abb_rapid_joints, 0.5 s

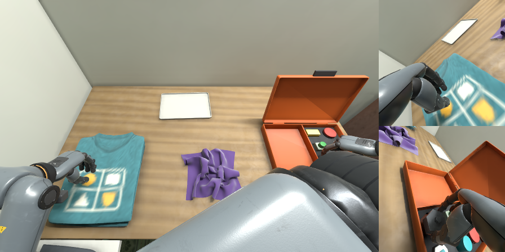R joints -48 36 54 88 96 -76 -76, 101 -665 52, 3 1 -100, 97 25 3, 29, tips 17 13 124, 26 72 125, 6 45 63, -14 43 56. L joints -6 35 -19 136 31 -77 4, 437 165 127, -2 1 -100, -81 58 2, 14, tips 17 -31 124, 25 -62 125, 6 -62 125, -14 -63 121. Torso joints 711. Base. Camera 114 -35 656, 52 -28 -81, -47 -88 0
T_ROB_R: MoveAbsJ [-47.8,35.6,53.7,88.3,96.2,-75.7,-75.6], vmax, fine, tool0;
T_ROB_R: g_MoveTo 29.5;
T_ROB_R: Set_thumb [17.2,12.7,123.7];
T_ROB_R: Set_index [25.8,72.3,124.9];
T_ROB_R: Set_middle [5.6,45.0,63.2];
T_ROB_R: Set_ring [-13.6,43.1,56.0];
T_ROB_L: MoveAbsJ [-5.9,35.1,-19.5,136.3,31.4,-77.4,3.8], vmax, fine, tool0;
T_ROB_L: g_MoveTo 14.5;
T_ROB_L: Set_thumb [17.1,-31.1,123.8];
T_ROB_L: Set_index [24.9,-62.1,124.5];
T_ROB_L: Set_middle [5.6,-62.1,124.7];
T_ROB_L: Set_ring [-14.0,-63.0,121.2];
Set_torso [711.1];
Set_base [0.0,0.0,0.0];

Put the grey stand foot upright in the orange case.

T_ROB_R: MoveAbsJ [-48.2,34.9,52.8,89.9,94.5,-74.0,-74.4], vmax, fine, tool0;
T_ROB_R: g_MoveTo 13.9;
T_ROB_R: Set_thumb [18.5,27.2,121.7];
T_ROB_R: Set_index [24.8,58.4,121.9];
T_ROB_R: Set_middle [5.6,45.0,63.3];
T_ROB_R: Set_ring [-13.4,42.7,56.4];
T_ROB_L: g_MoveTo 14.2;
T_ROB_L: Set_thumb [17.2,-30.8,123.9];
T_ROB_L: Set_index [24.8,-62.2,124.3];
T_ROB_L: Set_middle [5.6,-61.4,124.3];
T_ROB_L: Set_ring [-14.4,-63.0,121.2];
Set_base [0.0,-0.1,0.0];
